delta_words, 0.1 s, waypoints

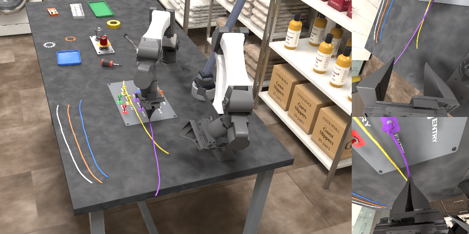R -42 896 1221, 11 96 -26, 96 -4 26, 1. L 90 827 1038, -65 75 12, 68 49 54, 75. Camera 940, 4 59 81, 100 -6 0

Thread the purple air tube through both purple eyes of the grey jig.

R left 7 down 4 away 11 tipaway 0 close 1 L right 0
